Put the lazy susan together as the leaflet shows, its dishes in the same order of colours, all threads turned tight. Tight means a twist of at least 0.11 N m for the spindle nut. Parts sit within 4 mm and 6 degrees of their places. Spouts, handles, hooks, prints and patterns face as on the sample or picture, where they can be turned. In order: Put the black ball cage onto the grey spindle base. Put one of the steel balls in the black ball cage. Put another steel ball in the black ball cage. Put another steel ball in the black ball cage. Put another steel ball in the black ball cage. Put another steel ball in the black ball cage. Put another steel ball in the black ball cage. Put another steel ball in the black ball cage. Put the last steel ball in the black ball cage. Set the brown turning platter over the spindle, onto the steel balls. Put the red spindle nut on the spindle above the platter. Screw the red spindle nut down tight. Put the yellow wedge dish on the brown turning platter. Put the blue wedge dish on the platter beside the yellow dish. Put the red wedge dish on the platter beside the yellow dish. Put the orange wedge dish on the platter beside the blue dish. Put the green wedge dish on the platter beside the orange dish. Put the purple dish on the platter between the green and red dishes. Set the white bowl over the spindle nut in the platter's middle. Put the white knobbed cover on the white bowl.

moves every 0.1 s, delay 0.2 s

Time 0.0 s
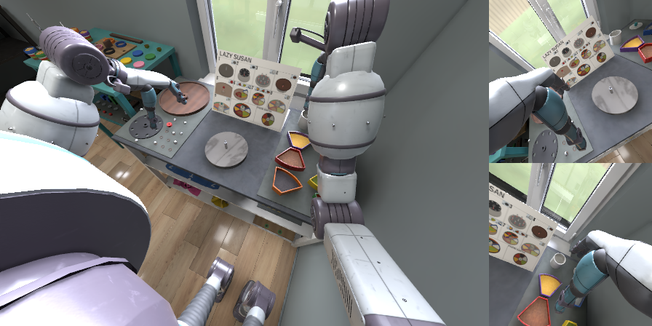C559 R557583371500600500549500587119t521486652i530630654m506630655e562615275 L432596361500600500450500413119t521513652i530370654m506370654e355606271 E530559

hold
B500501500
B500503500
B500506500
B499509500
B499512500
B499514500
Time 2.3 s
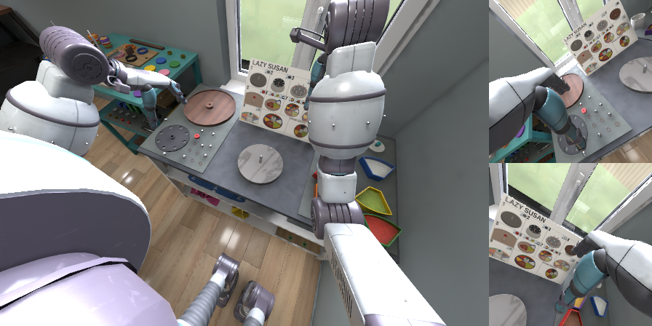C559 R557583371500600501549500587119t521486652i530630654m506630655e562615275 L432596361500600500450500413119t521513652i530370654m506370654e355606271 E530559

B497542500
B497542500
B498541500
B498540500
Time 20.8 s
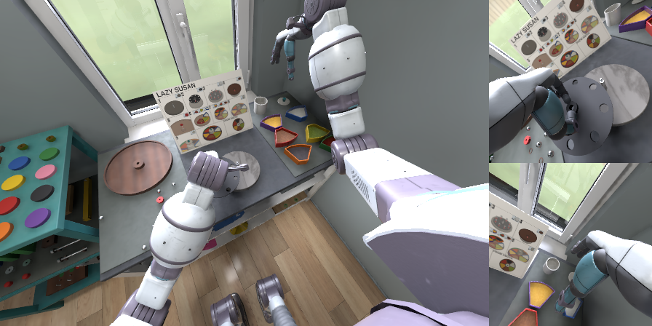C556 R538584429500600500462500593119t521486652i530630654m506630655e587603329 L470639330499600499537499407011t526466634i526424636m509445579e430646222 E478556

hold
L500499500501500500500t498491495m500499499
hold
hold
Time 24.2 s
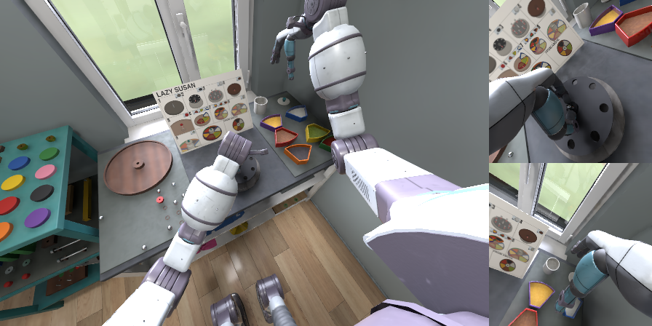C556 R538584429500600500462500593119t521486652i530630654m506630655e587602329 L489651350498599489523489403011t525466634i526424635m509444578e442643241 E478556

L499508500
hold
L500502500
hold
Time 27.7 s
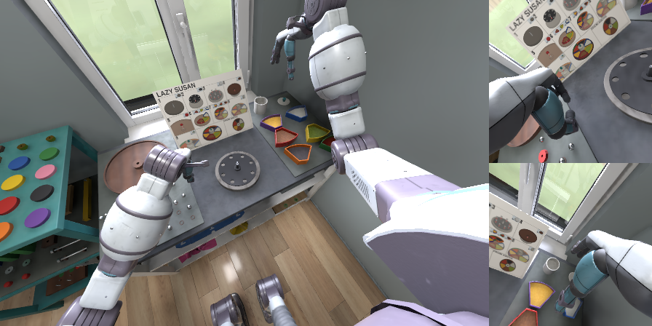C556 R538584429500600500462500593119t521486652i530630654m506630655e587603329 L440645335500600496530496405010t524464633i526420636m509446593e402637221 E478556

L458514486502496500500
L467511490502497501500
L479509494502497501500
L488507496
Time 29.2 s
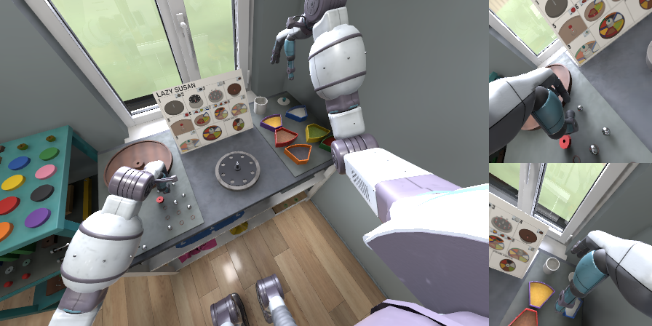C556 R538584429500600500462500593119t521486652i530630654m506630655e587603329 L417654329500600500537500407010t524464633i526420636m509446593e393634199 E478556

L504519503t500497500i501506500
L501513501
L500506500t500496500i501506500
Lt500497500i501505500
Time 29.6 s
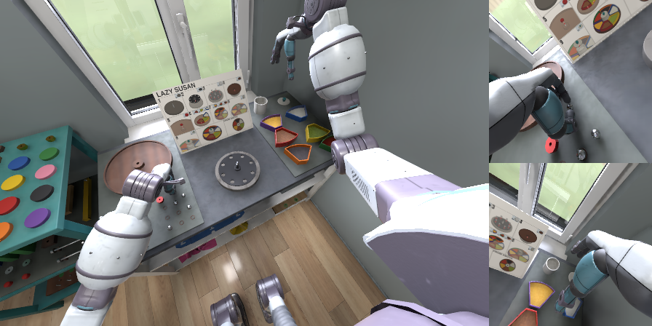C556 R538584429500600500462500593119t521486652i530630654m506630655e587602329 L419661330500600500537500407008t524462633i526423636m509446593e397636199 E478556

Lt500497500i500505500
Lt500501499i500501499
Lt500500498m500500497
L500502499m500500496
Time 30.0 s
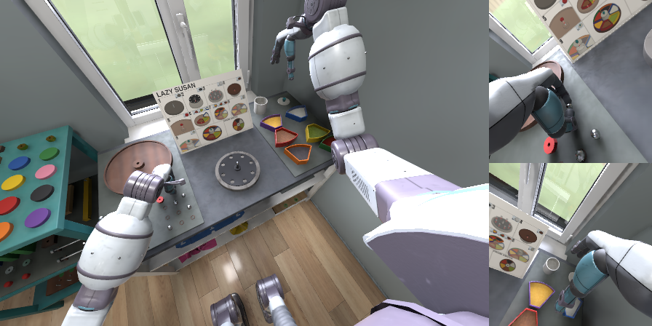C556 R538584429500600500462500593119t521486652i530630654m506630655e587603329 L419662331500600500537500407003t524460634i527428635m509446593e397637199 E478556

Lt500497499i500502500
L500500500m500500496
L500497500
L501492500m500500497
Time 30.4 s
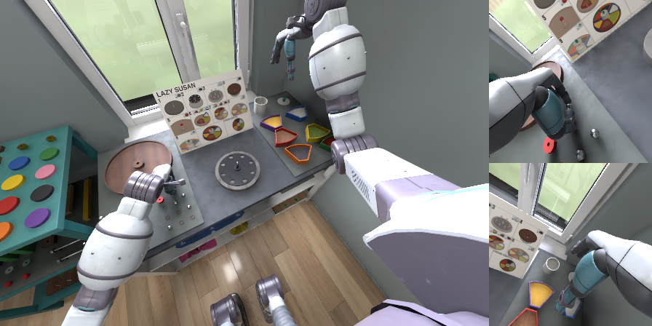C556 R538584429500600500462500593119t521486652i530630654m506630655e587603329 L419662331500600500537500407004t524461632i527428634m509446589e397637199 E478556

L503486501t501498500
L516481504
L531480506e511505521
L546483509e520509527
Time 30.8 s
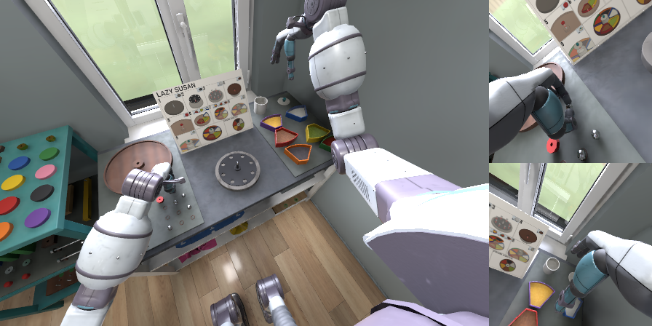C556 R538584429500600500462500593119t521486652i530630654m506630655e587603329 L421658331500600500537500407003t524460633i527428635m509446586e397636200 E478556

L553488511e528511530
L557492512e534512531
L558493511e535511530
L559495511e536509529
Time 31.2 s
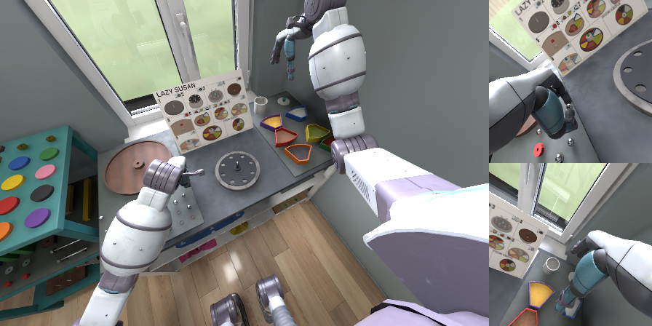C556 R538584429500600500462500593119t521486652i530630654m506630655e587603329 L440652334500600500537500407003t524460633i527428635m509446585e405640210 E478556

L557497511
L550499510
L542501508
L528503505
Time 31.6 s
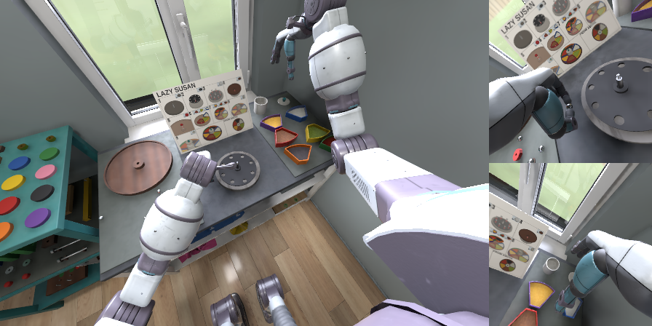C556 R538584429500600500462500593119t521486652i530630654m506630655e587602329 L463650339500600500537500407003t524460633i527428635m509446585e420644222 E478556

L516504503
L506504501
L502503500
hold
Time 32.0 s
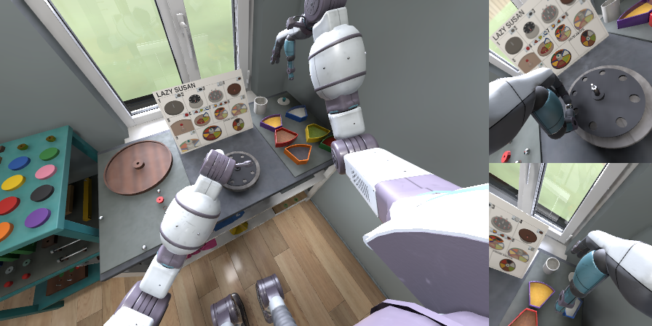C556 R538584429500600500462500593119t521486652i530630654m506630655e587603329 L474651341500600500537500407003t524460633i527428635m509446585e429645227 E478556

hold
hold
L500500500
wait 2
L500504499
L499507499
L499509499e495500496
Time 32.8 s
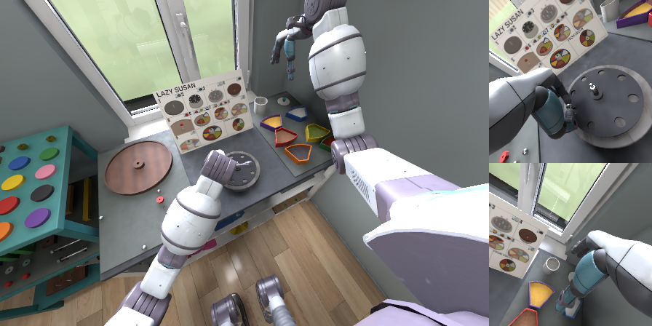C556 R538584429500600500462500593119t521486652i530630654m506630655e587603329 L474652341500600500537500407003t524460633i527428635m509446585e430646226 E478556

L499508500
L500507500t500499500i500501500
L500505500t500501500i500499500
hold
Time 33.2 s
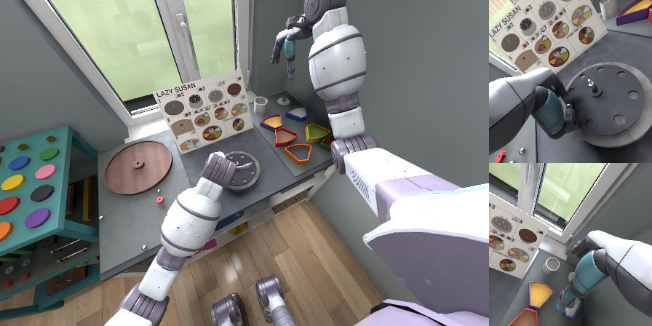C556 R538584429500600500462500593119t521486652i530630654m506630655e587603329 L474655341500600500537500407003t524460633i527428635m509446585e429646225 E478556

L500500500t500501500i500499500
Lt500501500i500498500
Lt500503500i499497500
Lt500504500i499494500m500500503
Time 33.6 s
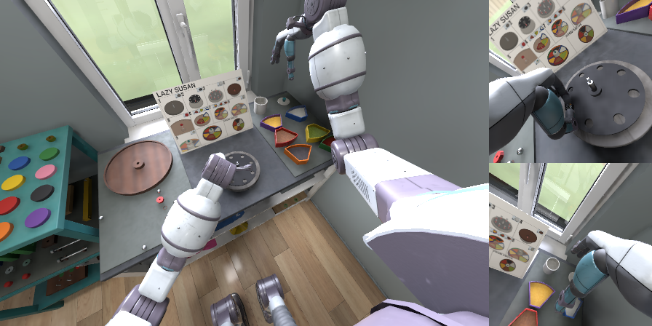C556 R538584429500600500462500593119t521486652i530630654m506630655e587603329 L474656341500600500537500407005t524461633i527427636m509446585e429646224 E478556

Lt500502500m500500505
Lm500500506
L500499500t500499500
L500494500m500500503
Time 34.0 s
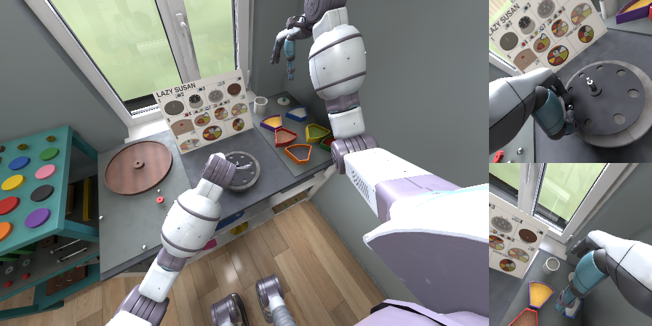C556 R538584429500600500462500593119t521486652i530630654m506630655e587603329 L474656341500600500537500407010t524464633i526421636m509446588e429646224 E478556

L498488499
L491484494
L481484487
L468488479
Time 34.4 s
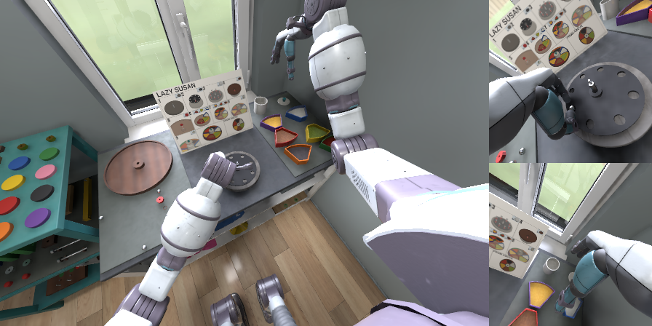C556 R538584429500600500462500593119t521486652i530630654m506630655e587603329 L474654341500600500537500407010t524464633i526420636m509446593e429646225 E478556

L458492473e467496471
L454496469e462494464
L453499469e463492460
L453501469e465490458
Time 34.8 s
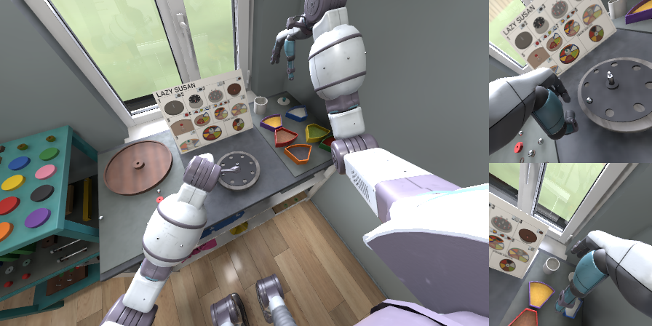C556 R538584429500600500462500593119t521486652i530630654m506630655e587603329 L462648333500600500537500407010t524464633i526420636m509446593e420645218 E478556

L453503469e466488456
L454504469e467485455
L455504471e468482455
L461505475e473482460
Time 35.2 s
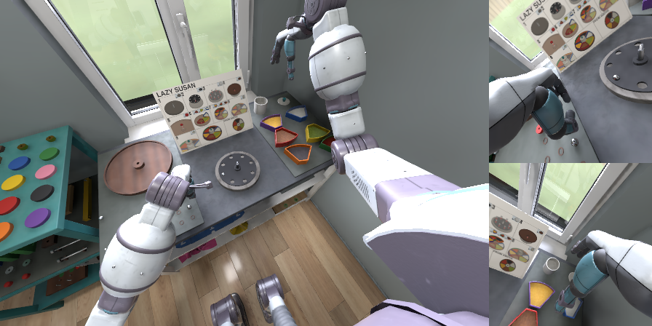C556 R538584429500600500462500593119t521486652i530630654m506630655e587603329 L442649320500600500537500407010t524464633i526420636m509446593e405641200 E478556

L469507479
L480506487
L489505493
L495504497
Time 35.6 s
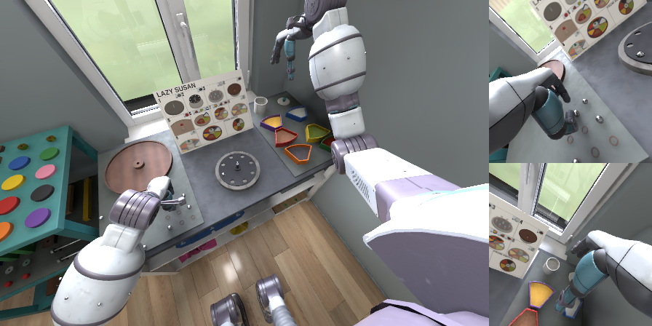C556 R538584429500600500462500593119t521486652i530630654m506630655e587603329 L426651309500600500537500407010t524464633i526420636m509446593e394633183 E478556

L498503499
hold
hold
hold
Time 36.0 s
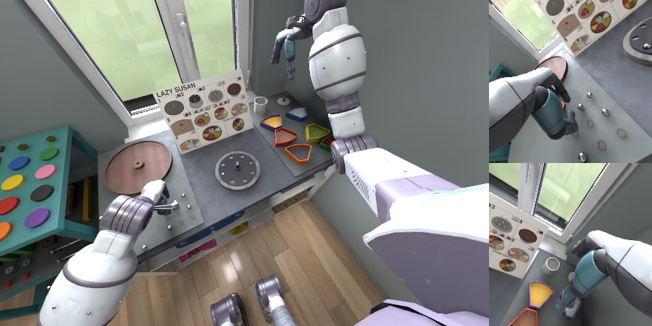C556 R538584429500600500462500593119t521486652i530630654m506630655e587603329 L423652307500600500537500407010t524464633i526420636m509446593e392632179 E478556

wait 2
L503505503
L506511506
L507517507
L506521507t500499500i500502500
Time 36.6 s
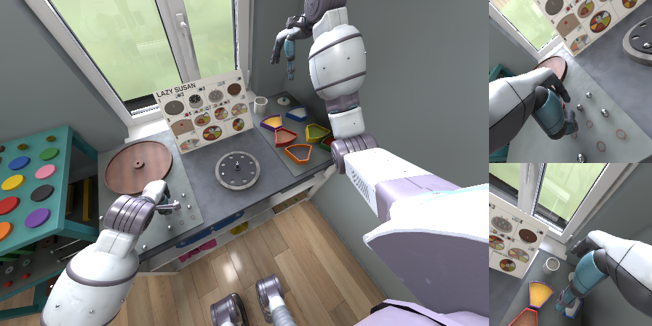C556 R538584429500600500462500593119t521486652i530630654m506630655e587603329 L424654308500600500537500407010t524464633i526420636m509446593e393632180 E478556

L504518504t500495500i501505500
L502513501i501505500
L500506500i501505500
Lt500502500i500505500
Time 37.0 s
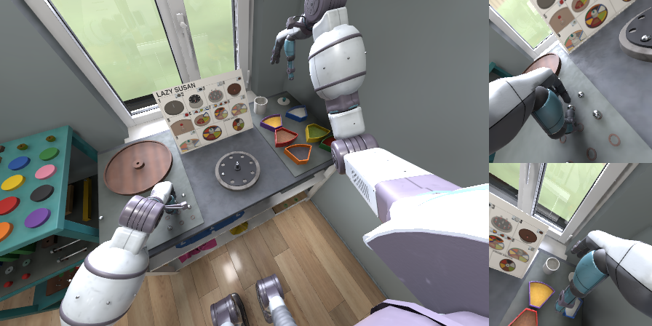C556 R538584429500600500462500593119t521486652i530630654m506630655e587603329 L426661310500600500537500407006t524461633i526423636m509446593e396634180 E478556

Li500505500
Lt500500499i500500499
Lt500497498i500500499m500500497
Lm500500496
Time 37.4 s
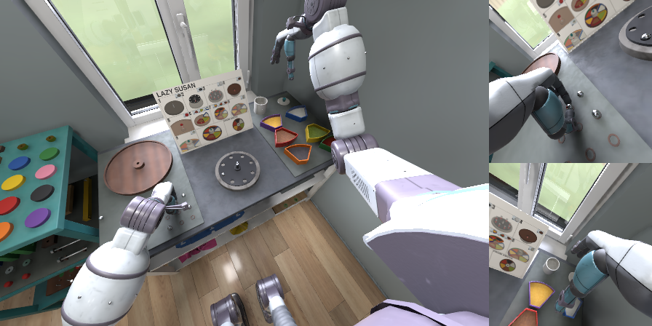C556 R538584429500600500462500593119t521486652i530630654m506630655e587603329 L426662310500600500537500407005t524462634i527429635m509446593e397635180 E478556

Lt500496499i500501500
Lt501497500i500502500m500500496
L500498500
L500493500m500500497
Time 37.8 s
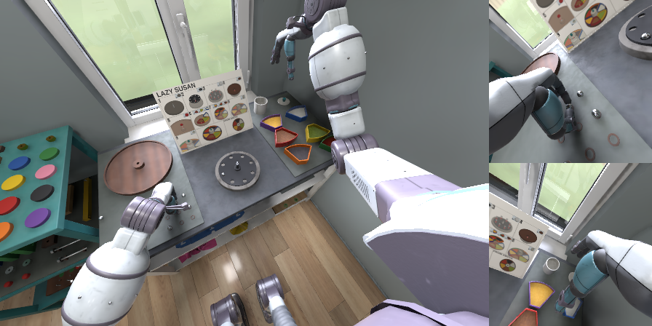C556 R538584429500600500462500593119t521486652i530630654m506630655e587603329 L426662310500600500537500407003t524460633i527427635m509446589e397635180 E478556

L502487501
L512482505e502503514
L525480510e510509525
L539482515e521515534
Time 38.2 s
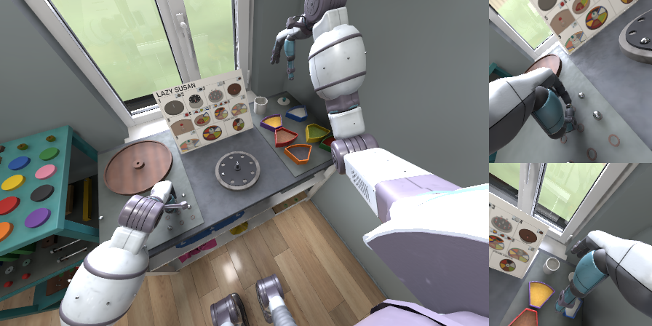C556 R538584429500600500462500593119t521486652i530630654m506630655e587603329 L427659310500600500537500407003t524460633i527427635m509446586e397635181 E478556

L548486518e530519539
L552488520e534518541
L552491520e536516540
L552493520e537513538
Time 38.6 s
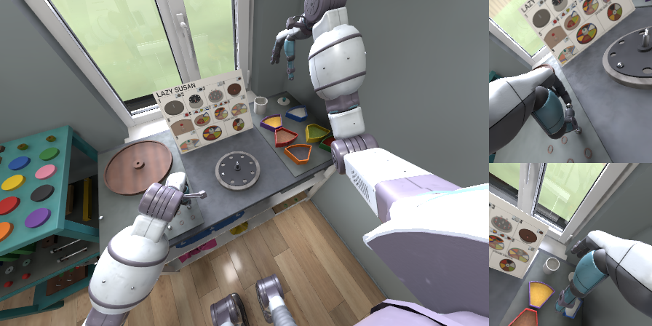C556 R538584429500600500462500593119t521486652i530630654m506630655e587603329 L443652317500600500537500407003t524460633i527427635m509446586e404640193 E478556

L552494520e537511536
L552495520e537508535
L552498520e537506532
L547504518500501500500e533504525
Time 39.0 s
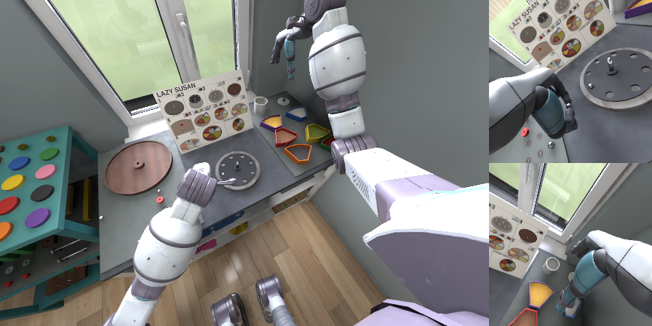C556 R538584429500600500462500593119t521486652i530630654m506630655e587602329 L465649325500600500537500407003t524460633i527427635m509446586e420646210 E478556

L539508515e527503517
L524513508e516503505
L510514503t500498499e505502497
L502514500t500499500i500501500
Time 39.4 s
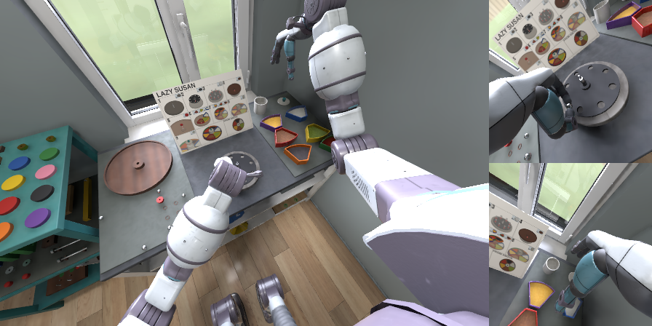C556 R538584429500600500462500593119t521486652i530630654m506630655e587603329 L483651332499600500537500407003t524460633i527427635m509446586e433647221 E478556

L499511500t500501500i500499500
L499507500
Lt500501500i500499500
Lt500501500i500499500
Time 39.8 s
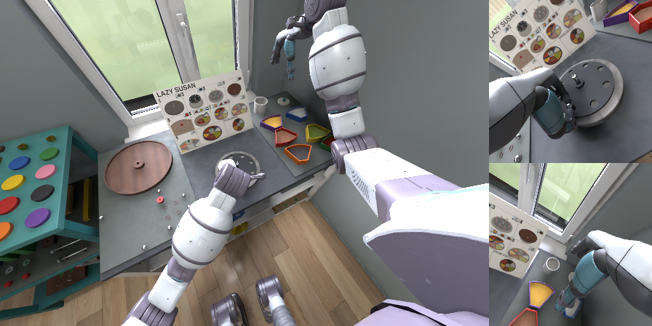C556 R538584429500600500462500593119t521486652i530630654m506630655e587603329 L484656333500600500537500407004t524461633i527427636m509446586e435648220 E478556

Lt500503500i499497500
Lt500504500i499494500m500500502
Lt500502500m500500504
Lm500500505
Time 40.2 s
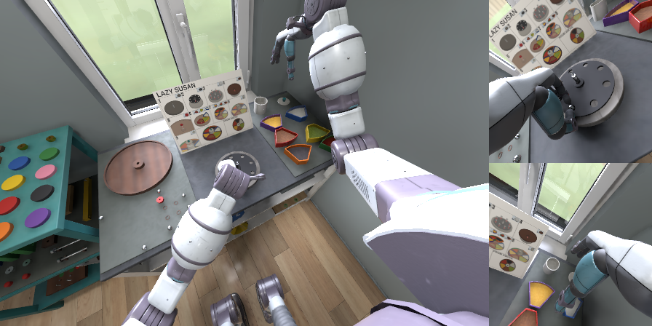C556 R538584429500600500462500593119t521486652i530630654m506630655e587603329 L484656332500600500537500407007t524463633i526425636m509446586e435648220 E478556

L501499500m500500505
L500493500
L498487499500501500500
L488483493500503500500
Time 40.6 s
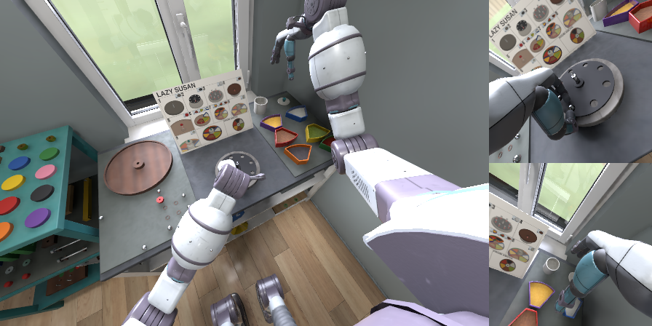C556 R538584429500600500462500593119t521486652i530630654m506630655e587603329 L484656332500600500537500407011t524464633i526420636m509446591e435648220 E478556

L477484485500505500500
L463488477500505500500e463495478
L454493472500505500500e455493467
L450498469500504499500e453490460
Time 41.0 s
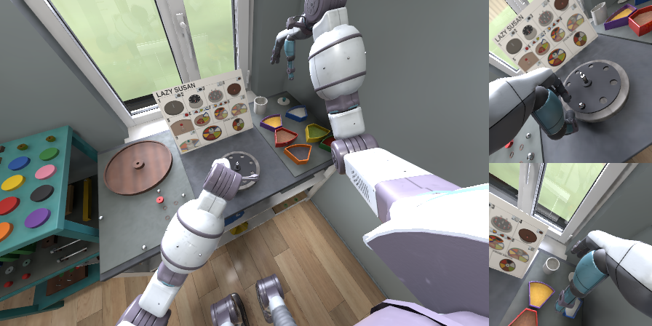C556 R538584429500600500462500593119t521486652i530630654m506630655e587603329 L478649328500600500532500405011t524464633i526420636m509446592e431647218 E478556

L450501469500504499500
L450503469499504500500
L451504469499503500500
L456506473500503500500
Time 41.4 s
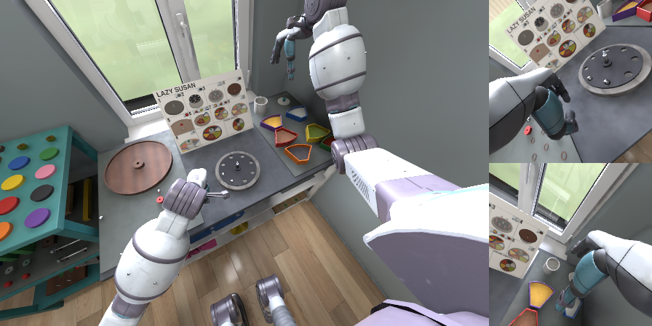C556 R538584429500600500462500593119t521486652i530630654m506630655e587603329 L457648315500600501526501403011t524464633i526420636m509446592e412643202 E478556

L463507477500504500500e464476461
L475506485500504500500e473480474
L486506492500503500500e484487485
L494505497
